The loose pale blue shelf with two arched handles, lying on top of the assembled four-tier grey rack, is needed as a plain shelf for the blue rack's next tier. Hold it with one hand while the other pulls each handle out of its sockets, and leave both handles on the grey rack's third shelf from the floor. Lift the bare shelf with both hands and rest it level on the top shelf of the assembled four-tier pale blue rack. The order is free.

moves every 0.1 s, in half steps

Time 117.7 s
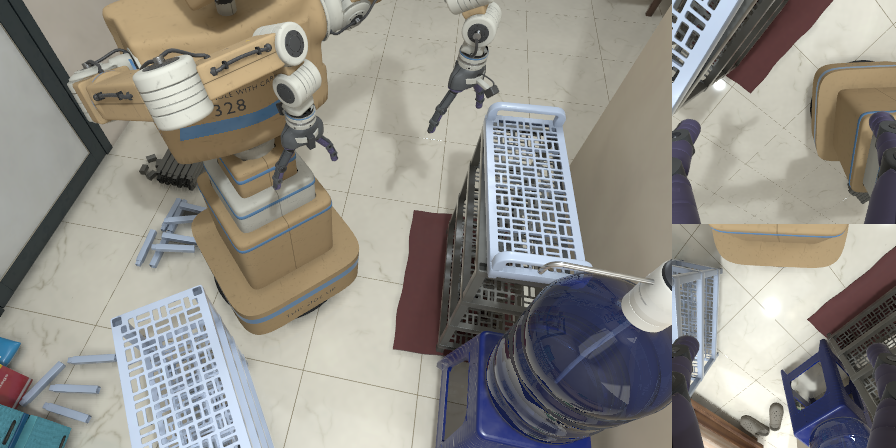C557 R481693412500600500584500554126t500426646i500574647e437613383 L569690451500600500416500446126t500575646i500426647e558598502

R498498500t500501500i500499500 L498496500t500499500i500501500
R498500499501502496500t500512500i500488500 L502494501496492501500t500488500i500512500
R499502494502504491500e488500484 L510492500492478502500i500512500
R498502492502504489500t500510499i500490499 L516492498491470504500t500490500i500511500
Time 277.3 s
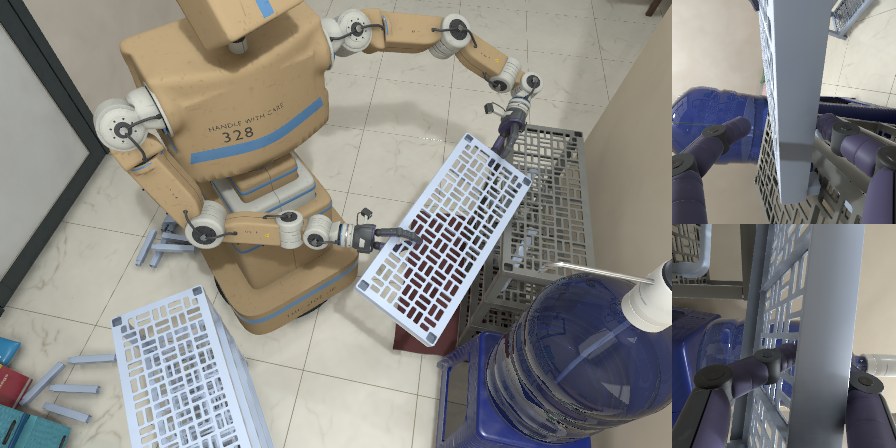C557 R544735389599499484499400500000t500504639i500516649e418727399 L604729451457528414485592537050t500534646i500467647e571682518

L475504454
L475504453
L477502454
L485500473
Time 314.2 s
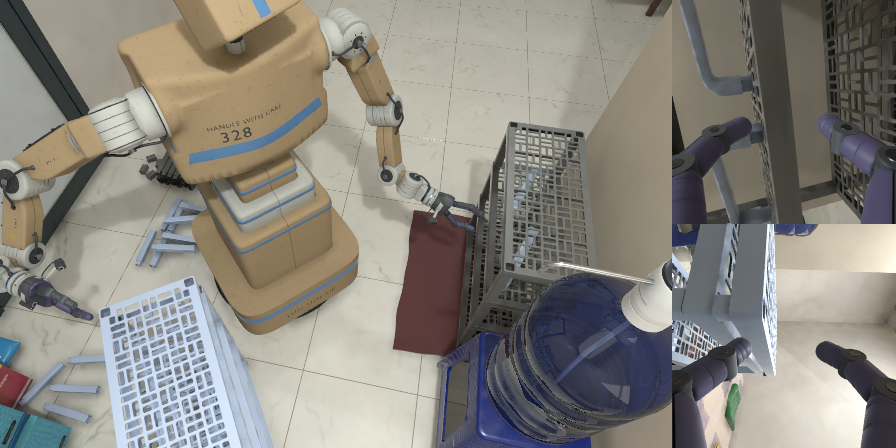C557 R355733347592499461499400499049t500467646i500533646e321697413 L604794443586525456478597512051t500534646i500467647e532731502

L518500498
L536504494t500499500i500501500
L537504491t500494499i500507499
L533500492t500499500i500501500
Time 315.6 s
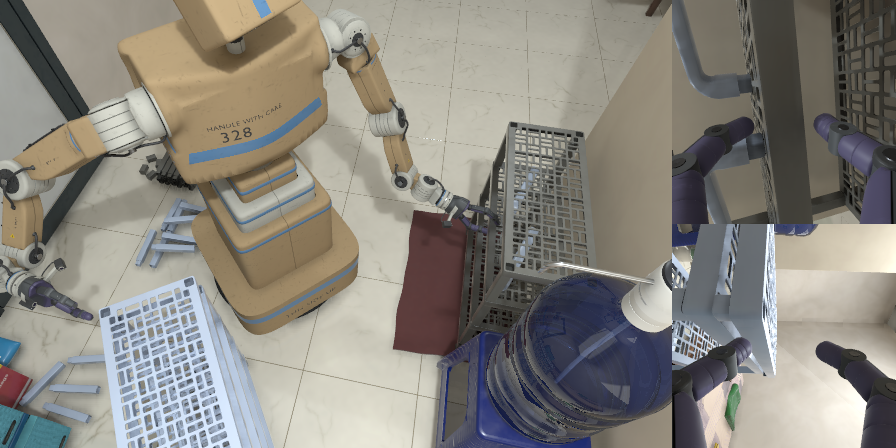C557 R355733347592499461499400499049t500467646i500533646e321697413 L615795441586525456478597512046t500531646i500469647e534731492

hold
hold
Lt500495500i500505500
hold
Lt500495500i500505500
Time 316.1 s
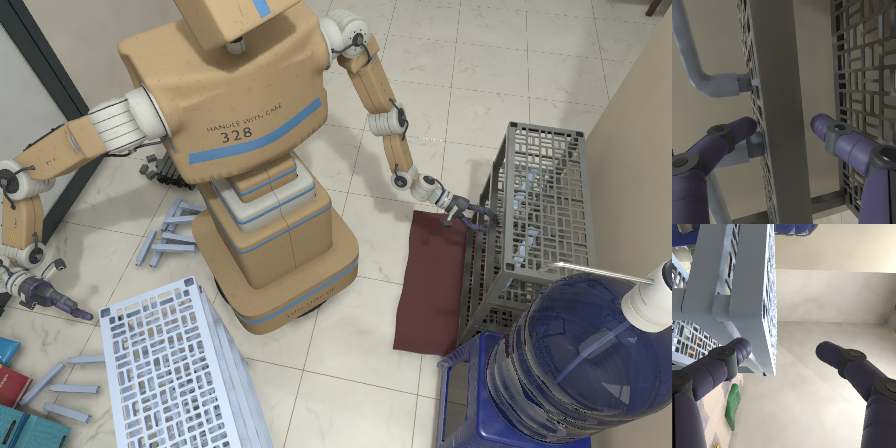C557 R355733347592499461499400499049t500467646i500533646e321697413 L615795441586525456478597512041t500529646i500471647e534731492

Lt500495500i500505500
Lt500495500i500505500
Lt500495500i500505500
Lt500495500i500505500
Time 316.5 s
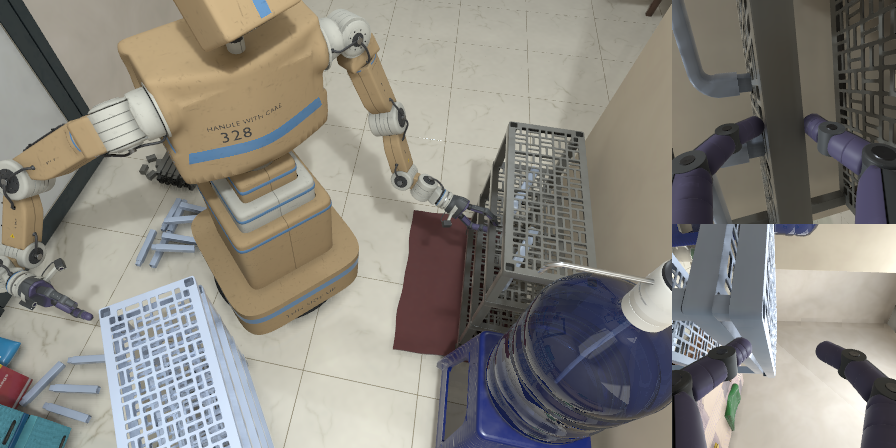C557 R355733347592499461499400499049t500467646i500533646e321697413 L615795441586525456478597512028t500522646i500477647e534731492

Lt500499500i500502500
Lt500494498i500510497
Lt500487495i500519493
Lt500482493i500526489
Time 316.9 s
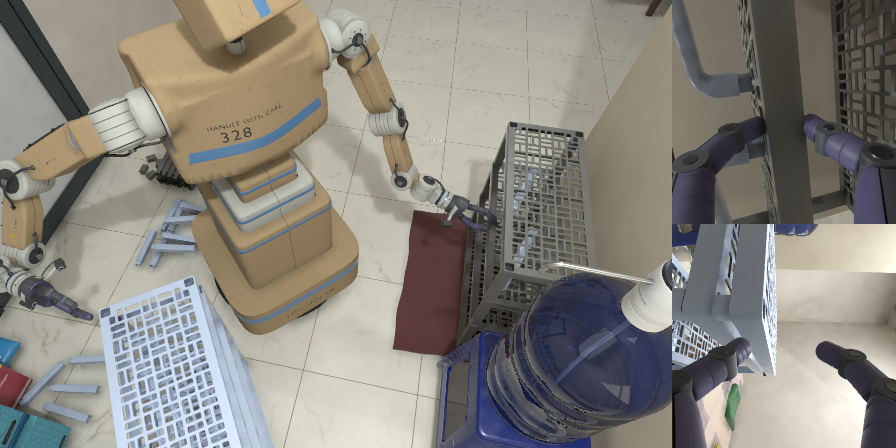C557 R355733347592499461499400499049t500467646i500533646e321697413 L615795441586525456478597512024t500520646i500480646e534731492

Li500524490
Lt500482493i500525490
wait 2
L496498501
L492498502
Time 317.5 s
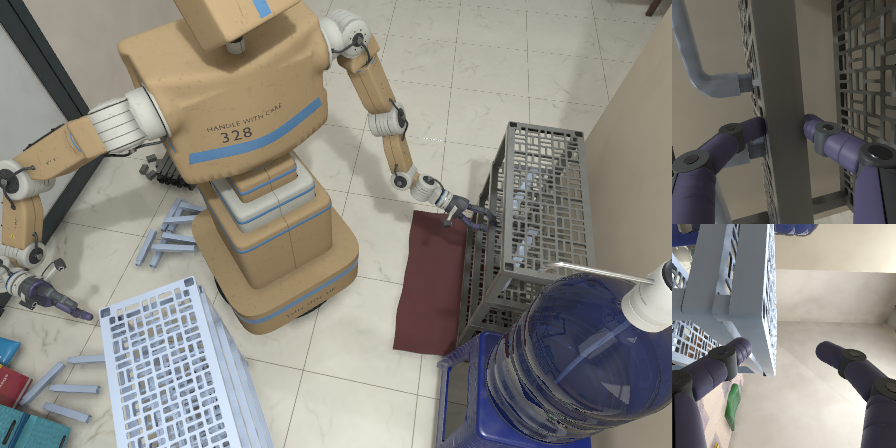C557 R355733347592499461499400499049t500467646i500533646e321697413 L615795441586525456478597512023t500520646i500480646e534731492

L486498503
L480498503
L474500502
L474498502
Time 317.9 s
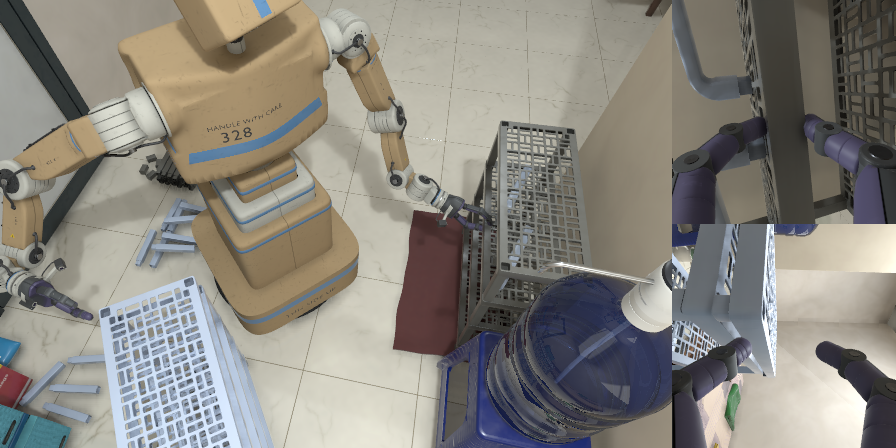C557 R355733347592499461499400499049t500467646i500533646e321697413 L611795442586525456478597512023t500520646i500481646e533731496

L476498502
L480498503
L488498501
L494498501e507496503
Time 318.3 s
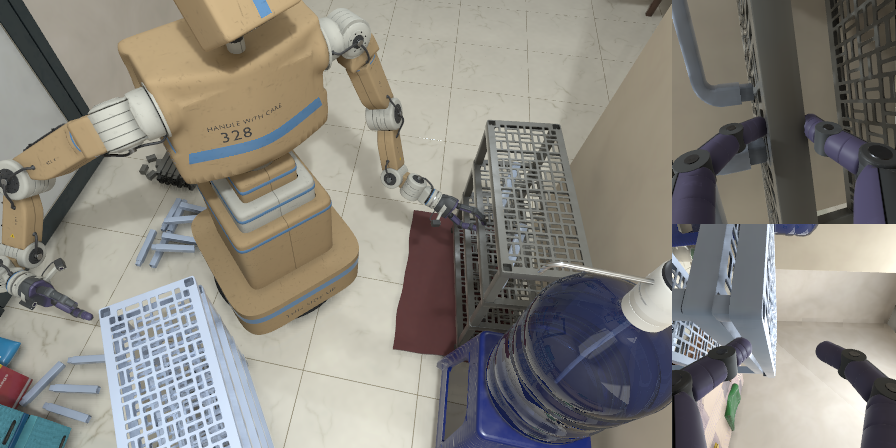C557 R355733347592499461499400499049t500467646i500533646e321697413 L607795442586525456478597512023t500520646i500481646e532732498

L496500501
hold
hold
hold
